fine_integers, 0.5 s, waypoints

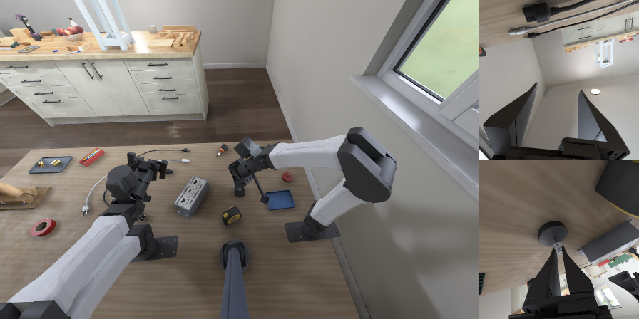R 256 -38 35, 20 53 -82, -68 69 27, 11. L 349 296 131, 99 -7 -12, 11 91 39, 75. Camera -84 -8 640, 63 -7 -78, -11 -99 0
25594,-3777,3521,-9209,25133,6230,1121,34945,29592,13077,3994,16453,2519,7500

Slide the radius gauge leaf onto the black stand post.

25644,-3703,2739,-9158,25173,6240,121,34944,29597,13075,3993,16453,2520,7500
